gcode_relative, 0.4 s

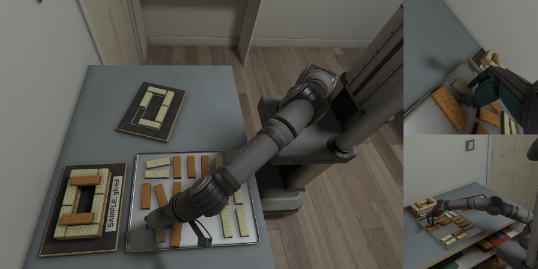R 562 405 18, 3 0 -100, 100 6 3, 11, tips 13 23 105, 12 57 105, 6 37 62. Base. Camera 498 519 631, -8 -55 -83, -100 6 6

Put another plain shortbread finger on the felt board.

G91 G1 X0.4 Y-0.4 Z9.4 A0.0 B0.0 C0.0 S0.0
M100 (thumb) 1.2 10.2 -3.1
M100 (index) 1.5 -9.4 -2.0
M100 (middle) 0.1 0.0 -4.3
